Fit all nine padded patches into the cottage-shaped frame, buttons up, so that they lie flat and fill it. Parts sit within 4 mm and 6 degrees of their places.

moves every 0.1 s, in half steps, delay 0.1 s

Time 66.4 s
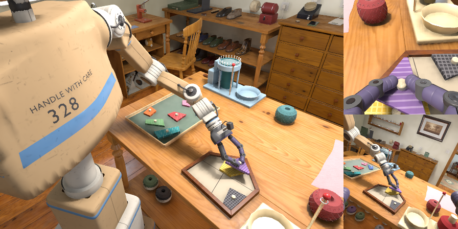C535 R492597287543507590587472461126t500426646i500574647e409583245 L559663398551557436422500438008t500514645i500489646e477607475

L510522465
L501514490
L498506500t500496498i500507497
L498500502t500498500i500504499
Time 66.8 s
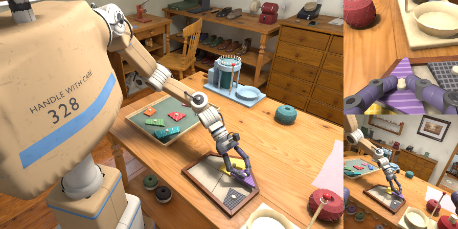C535 R491597287543507590587472461126t500426646i500574647e409583245 L561668391549557434419500441008t500514645i500489646e482608466

hold
hold
L498498502
L500500504500498500500
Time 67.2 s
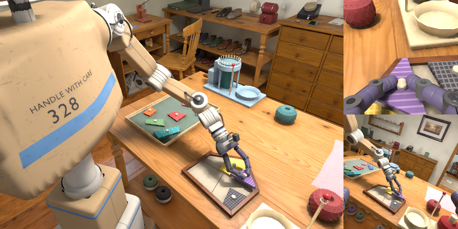C535 R491597287543507590588472461126t500426646i500574647e409583245 L561668391549557434420500441009t500515646i500489646e482608466

L500504504
L498508502
L498508500
L498508502
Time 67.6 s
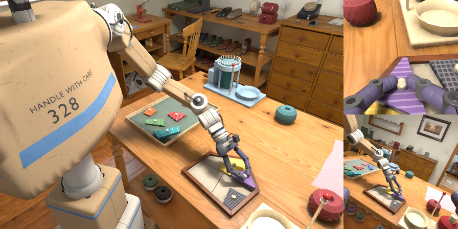C535 R491597287543507590587472461126t500426646i500574647e409583245 L561669391549557435420500440009t500515646i500489646e482609465

L500506504
L502506504
L504504504
L502506502
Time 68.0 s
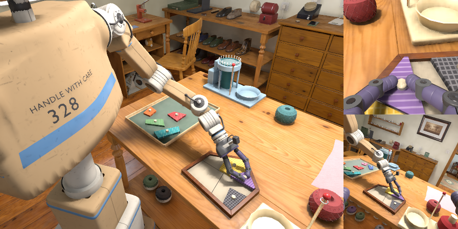C535 R491597287543507590587472461126t500426646i500574647e409583245 L562671391549557435420500440009t500514646i500489646e483609464

L500506502
L498498502
Lt500497498i500505498
L500496500t500495498i500506498
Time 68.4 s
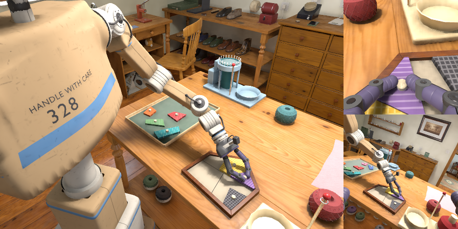C535 R491597287543507590588472461126t500426646i500574647e409583245 L562671391549557435420500440009t500514646i500489646e483609463

hold
hold
hold
Lt500497499i500505498
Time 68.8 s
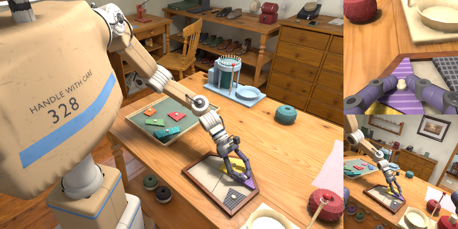C535 R491597287543507590587472461126t500426646i500574647e409583245 L562671391549557435420500440008t500514646i500489646e483609463

L500500502
L500502502
hold
hold
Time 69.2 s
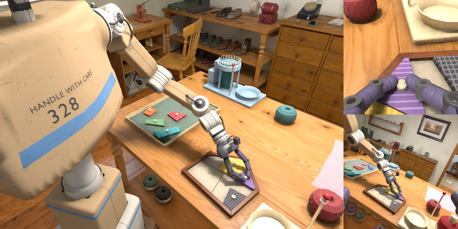C535 R491597287543507590587472461126t500426646i500574647e409583245 L562672391549557435420500440008t500514646i500489646e483609463

L498498502
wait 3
Lt500498499i500503499
Lt500499500i500501500
Lt500502500i500498500
Lt500504500i500496500
Lt500505500i500495500
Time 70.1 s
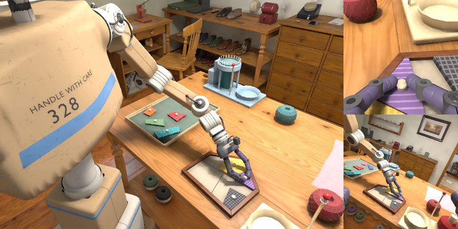C535 R491597287543507590588472461126t500426646i500574647e409583245 L562672391549557435420500440010t500515646i500488647e483609463

Lt500503500i500495500
L498496500i500496500
hold
hold
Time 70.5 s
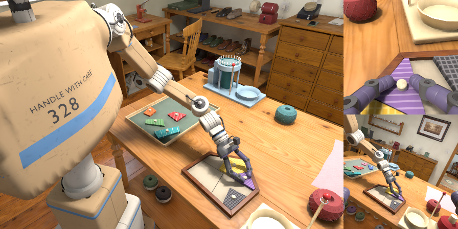C535 R491597287543507590587472461126t500426646i500574647e409583245 L562672391549557435420500440019t500519646i500483647e483609463

Li500499500
L498492502
L498482502
L496474504500498500500
L495466511500494500500
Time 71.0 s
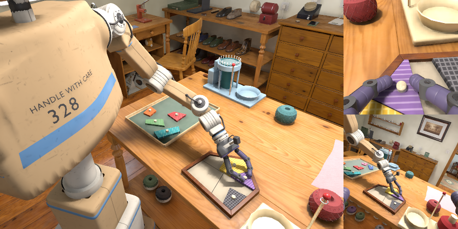C535 R491597287543507590588472461126t500426646i500574647e409583245 L562671391549557435420500440021t500519646i500482647e483609464

L492464519500486500500
L488476532500476500500
L485486544500468500500
L480494553500462500500
